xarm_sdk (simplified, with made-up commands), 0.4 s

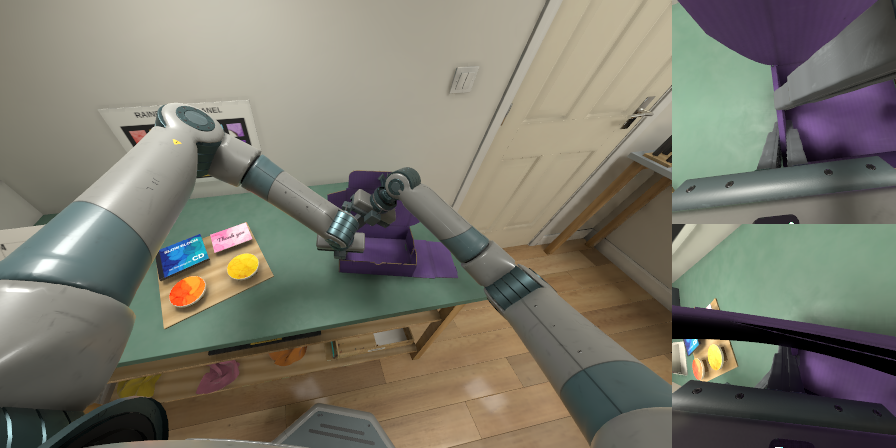R 648 59 84, 5 54 -84, 6 -84 -53, 0. L 613 66 20, 42 3 -91, 7 -100 0, 8. Base. Head 9 46. Camera 133 11 657, 69 10 -72, 15 -99 0
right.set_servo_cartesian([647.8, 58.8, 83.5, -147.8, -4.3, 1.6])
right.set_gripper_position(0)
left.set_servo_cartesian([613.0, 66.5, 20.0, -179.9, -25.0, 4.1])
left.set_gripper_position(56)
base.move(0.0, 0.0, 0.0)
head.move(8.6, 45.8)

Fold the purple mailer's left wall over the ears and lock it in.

right.set_servo_cartesian([648.2, 55.5, 58.9, -149.6, -4.2, 1.6])
right.set_gripper_position(1)
left.set_servo_cartesian([611.6, 68.0, 18.8, -179.9, -25.0, 4.0])
left.set_gripper_position(156)
head.move(8.5, 45.8)
